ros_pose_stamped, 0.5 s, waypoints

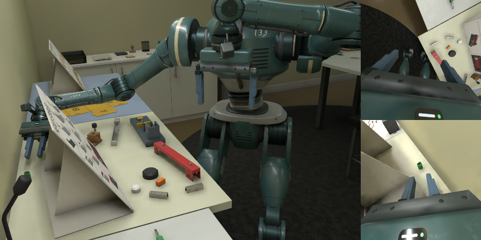R 470 -599 47, 79 34 -51, 38 -92 -3, 28. L 470 27 275, 0 0 -100, 0 -100 0, 110. Base. Camera 1197 180 524, -87 -32 -37, -33 94 -4
right_pose: {position: {x: 0.4696, y: -0.5988, z: 0.0466}, orientation: {x: -0.854, y: -0.160, z: -0.483, w: 0.110}}
right_gripper: {position: 0.0284}
left_pose: {position: {x: 0.4702, y: 0.0267, z: 0.2749}, orientation: {x: -1.000, y: 0.000, z: 0.000, w: 0.000}}
left_gripper: {position: 0.1100}
base: {forward: 0.0000, left: 0.0000, turn_left: 0.000}

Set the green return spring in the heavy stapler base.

right_pose: {position: {x: 0.5338, y: -0.5707, z: 0.0242}, orientation: {x: -0.837, y: -0.182, z: -0.505, w: 0.106}}
left_pose: {position: {x: 0.4700, y: 0.0268, z: 0.2750}, orientation: {x: -1.000, y: 0.000, z: 0.000, w: 0.000}}
base: {forward: 0.0000, left: 0.0002, turn_left: 0.000}
